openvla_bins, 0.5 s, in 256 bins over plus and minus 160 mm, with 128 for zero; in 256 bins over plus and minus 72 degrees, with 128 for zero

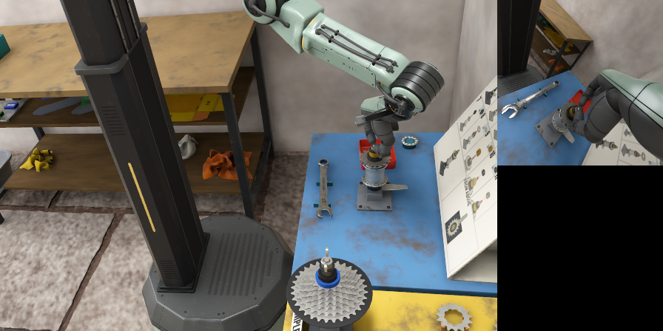R 282 -41 1133, 13 74 66, -17 -64 75, 5, tips 23 38 129, 24 70 131, 8 54 76, -13 51 67. Base. Camera 1679, -14 -77 -62

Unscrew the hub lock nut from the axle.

129 130 126 136 174 164 33 128 123 128 127 134 128 128 126 135 128 126 134 128 128 128
